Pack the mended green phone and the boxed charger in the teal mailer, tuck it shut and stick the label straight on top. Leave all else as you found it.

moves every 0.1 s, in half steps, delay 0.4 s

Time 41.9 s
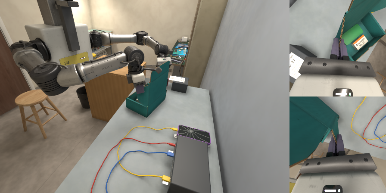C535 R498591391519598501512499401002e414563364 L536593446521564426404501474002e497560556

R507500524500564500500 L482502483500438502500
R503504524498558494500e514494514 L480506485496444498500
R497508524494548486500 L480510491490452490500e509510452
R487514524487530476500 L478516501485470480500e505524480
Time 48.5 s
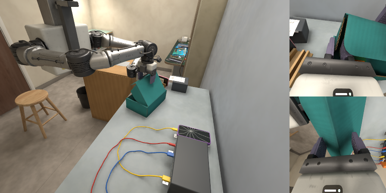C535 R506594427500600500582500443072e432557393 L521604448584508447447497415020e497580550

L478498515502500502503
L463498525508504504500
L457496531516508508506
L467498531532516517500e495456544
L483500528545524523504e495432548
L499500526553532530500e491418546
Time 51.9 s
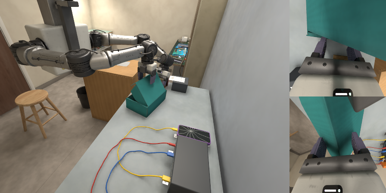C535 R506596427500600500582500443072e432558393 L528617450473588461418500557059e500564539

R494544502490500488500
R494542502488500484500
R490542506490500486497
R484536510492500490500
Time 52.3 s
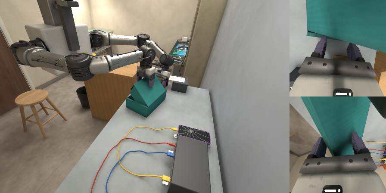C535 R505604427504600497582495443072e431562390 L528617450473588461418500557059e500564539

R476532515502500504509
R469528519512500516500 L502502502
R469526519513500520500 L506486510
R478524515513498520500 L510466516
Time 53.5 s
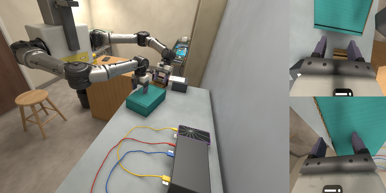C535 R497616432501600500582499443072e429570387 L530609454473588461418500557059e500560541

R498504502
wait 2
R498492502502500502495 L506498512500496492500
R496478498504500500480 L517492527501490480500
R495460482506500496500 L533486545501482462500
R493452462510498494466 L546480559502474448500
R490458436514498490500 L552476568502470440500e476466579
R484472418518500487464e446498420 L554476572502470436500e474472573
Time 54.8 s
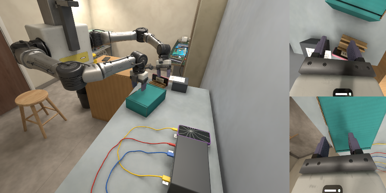C535 R496606422506599509583500444046e421567373 L541604469521590462415536539059e495552561

R481494407520500487500 L525506535501484468500
R485492414518500487500 L514504516500492484500
R488492434514500490500 L506502504502496494500
R493496458510500494500
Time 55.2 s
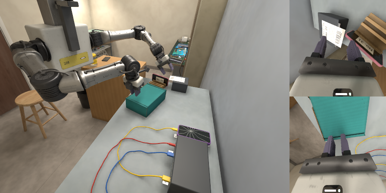C535 R491603402517595525583500444010e406572358 L551603484564572472432569523059e490555571

R499498482 L500500502500500500500
hold
R500500502
hold
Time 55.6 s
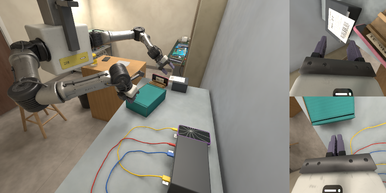C535 R488602385525590537583500444003e397575351 L554604487573564477439576520059e490556572

hold
hold
L502500498
hold
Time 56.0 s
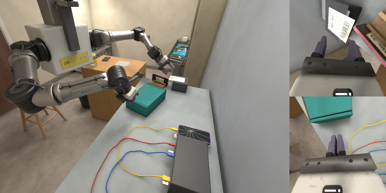C535 R488602384525589538583500444003e397575351 L554604487573564476439576520059e490556572

hold
hold
L506510500
L514520500
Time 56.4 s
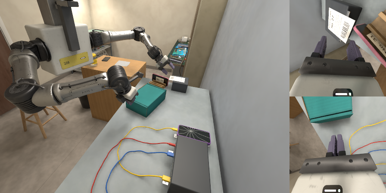C535 R488602384525589537583500444003e397575351 L554604487573565476439576520059e490556572

L522528497
L528530493
L524526493
L516516494
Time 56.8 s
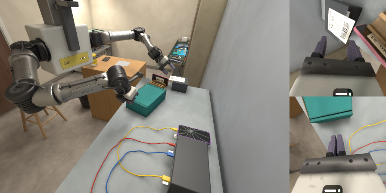C535 R488602384525589537583500444003e397575351 L555606487573565476438576520059e491557571

L508508498
hold
hold
L500498500500500500460
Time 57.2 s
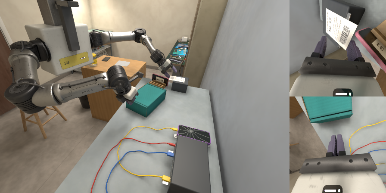C535 R488602384525589537583500444003e397575351 L560611486573565476439576520059e492559568

L500498500500500500460
L500500500500500500460
hold
L500500500500500498460
L504498500500500498460
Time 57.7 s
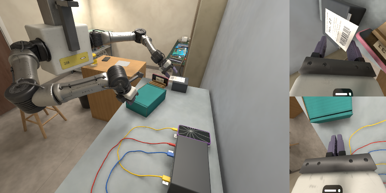C535 R488602384525589537583500444003e397575351 L561611486573565476439576520059e493559567

L508498498500500498466
hold
hold
hold
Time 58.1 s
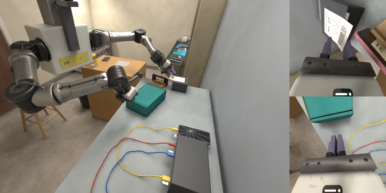C535 R487602384525589538583501444003e397575351 L559611486573565477439576520024e492559568

hold
hold
hold
hold
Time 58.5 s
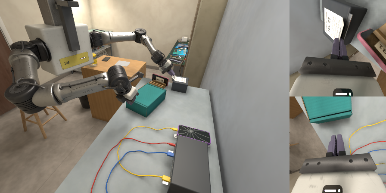C535 R488602384525589537583500444003e397575351 L561611485573564477439577520000e493559567

hold
L500490500
L504474500
L510450498
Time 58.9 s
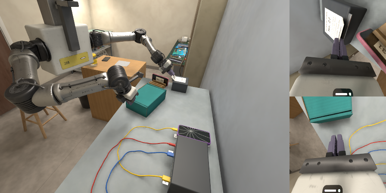C535 R488602384525589537583500444003e397575351 L561611485573564477439577520000e493559567

L514434494e500466494
L510424488500502502500
L501424478
L479440459500506500500
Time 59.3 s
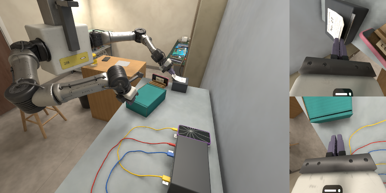C535 R488602384525589537583500444003e397575351 L562606485573564477439577520000e492557568

L454458441500508500500
L434480428500510500500
L422494418500512500500e513486460
L416502415500512500500e513484456
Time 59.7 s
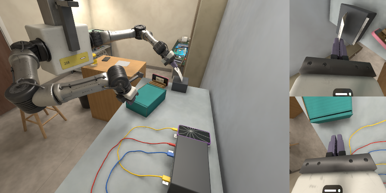C535 R488602384525589538583500444003e397575351 L560590479572564474439577522000e493550565

L415504413500512500500e513486450
Re498496498 L414506415500512500500
L414506415500512500500
L416506415500514500500
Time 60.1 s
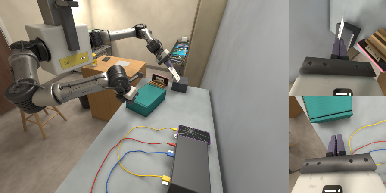C535 R488602384525589537583500444003e397575351 L543588462570564468441577527000e495547557

L416508415500514500500
L420506422500512500500e508494428
L426504428500510500500e504490428
L446502446500508500500
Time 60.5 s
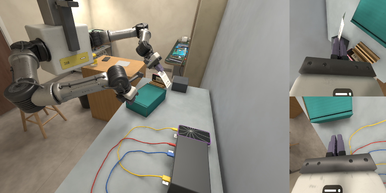C535 R488602384525589538583500444003e397574351 L527589446567564463444577531000e498546544

L465500465500506500500
L484500484
L496500496
hold
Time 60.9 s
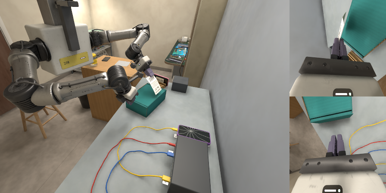C535 R488602384525589537583500444003e397574351 L512590431564564458447577536000e499545529

hold
R514500514 L500510502
R529502531 L498522502
R548502553 L498534504
R562504568 L496540508
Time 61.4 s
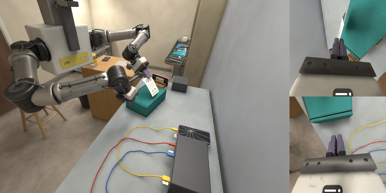C535 R488602384525589537583500444003e397574351 L510590429564564457447577536000e499545527

R568504574 L488538510
R568506574 L484534514
R566506574e562490568 L482534511
R562510572500500498500e558488568 L484536512
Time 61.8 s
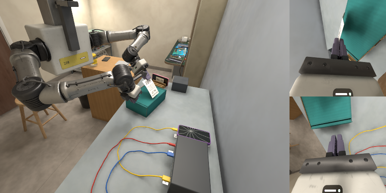C535 R497602394525589538583501444003e407574359 L510596430564564457447577536000e500549527

R554516566 L488538510
R544524561 L490536508e502516500
R533534549 L492530504e500512494
R523536533 L496518502
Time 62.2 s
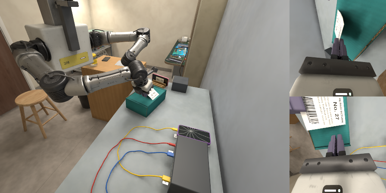C535 R509603408525589538583501444003e421573373 L506603432564564457447577536000e500553527

R512534516 L498510500
R504528506
R500520500
R500510498 L498500500500500502510
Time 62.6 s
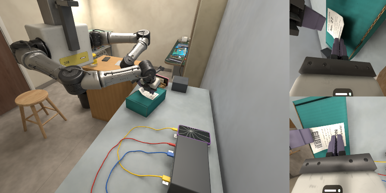C535 R519610420525589538583500444003e427575384 L505610433564564457447577536000e501556527

hold
hold
hold
hold
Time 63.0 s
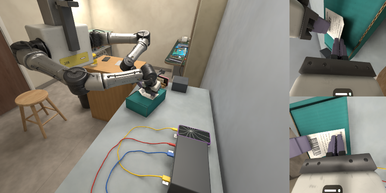C535 R519613421526589538583500444003e428576385 L505610433564564457447577536000e501556527

R500510500
hold
hold
L492494504
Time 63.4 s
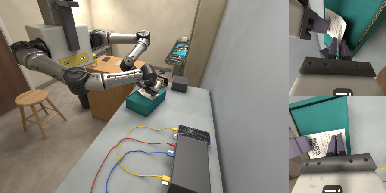C535 R519613421526589538583500444003e428576385 L505611433563565457446576536010e501556527

L484484512500500500514
L477472525
R498508500 L475466537500500500528
R496496502 L483468548
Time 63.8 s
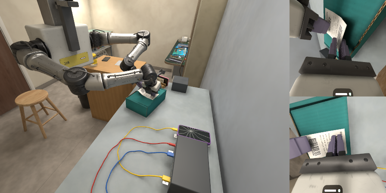C535 R519613421526589538583500444003e428576386 L504610433563565457446576536010e501556527

R488486508 L496472556500500500531
R465484523 L512480562e490484568
R449494533 L526486565500500500526
R461514525 L532490565
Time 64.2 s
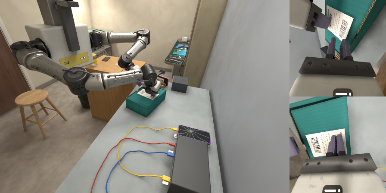C535 R519613421526589538583500444003e428576385 L500604439563564457447576536025e500553534

R484526512 L532494565500500500513
R496520504 L532494561
L528492555
R498496502 L519494543
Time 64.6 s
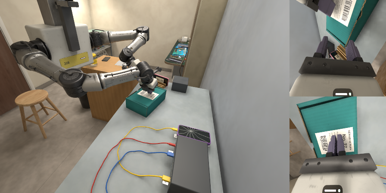C535 R512611426526589537583500444003e424578379 L503600452563564457447576536061e498551550

R492484508 L509496528e487498532
R469484521 L504498512e494494510
R451494531e481498471
R461516523
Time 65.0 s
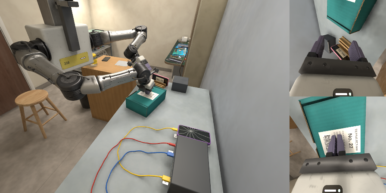C535 R511614427526589537583500444003e423579379 L509599465563564457447577536069e493552565

R484524512
R498520504
hold
hold
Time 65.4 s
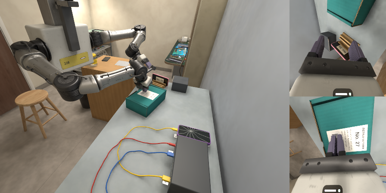C535 R504612431526589538583500444003e420579375 L510598467563564457447577536069e492551566

hold
hold
R498500500500498500513
R496488494500498500526
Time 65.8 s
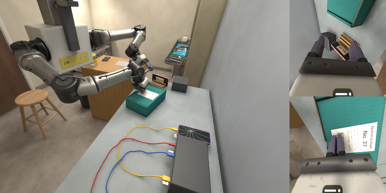C535 R503614432526589537583500444003e420580374 L510598467563564457447577536069e493551566

R489470480
R481456461500500500539
R474454439
R468460423500500500539
R464466415
R463470411500500502525e451480449
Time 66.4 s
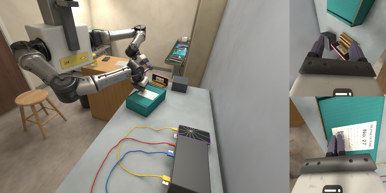C535 R501610429525589538583500444012e418577371 L510598467563564457447577536069e492551566

R464472417
R468474423
R478480445
R485488466
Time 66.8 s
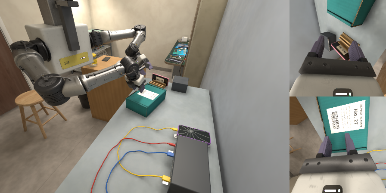C535 R494602413526589537583500444048e408574360 L510598467563564457447577536069e492551566

R494494484
R498498494
hold
hold
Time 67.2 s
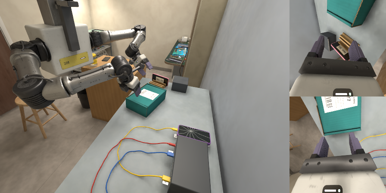C535 R488597398525589537583500444059e401572354 L510598467563564457447577536069e492551566

hold
hold
hold
hold
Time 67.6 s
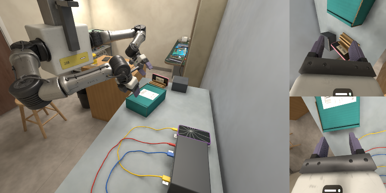C535 R488596397525589537583500444059e401572353 L510598467563564457447577536069e492551566

hold
hold
hold
hold
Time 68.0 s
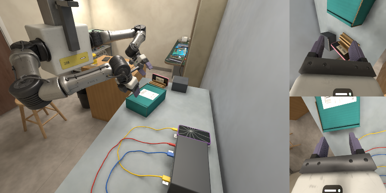C535 R488596397525589537583500444059e401572353 L510598467563564457447577536069e492551566

hold
hold
hold
hold
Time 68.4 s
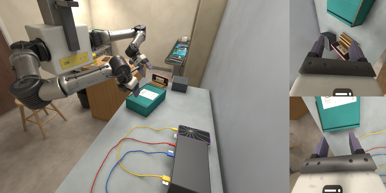C535 R488596397525589537583500444059e401572353 L510598467563564457447577536069e492551566

done
